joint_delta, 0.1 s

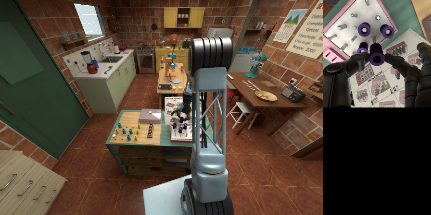R joints 10 29 -12 114 16 35 -65, 639 -182 1047, 7 4 -100, 84 53 8, 28, tips 0 -28 175, 30 94 177, 0 24 177, -30 94 176. Torso joints 605. Base. Head -15 41. Camera 22 181 1766, 73 -20 -65, -27 -96 0

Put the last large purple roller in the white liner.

R533497484504509503471485t500515495i500500500m500478492r500500500 B500500500
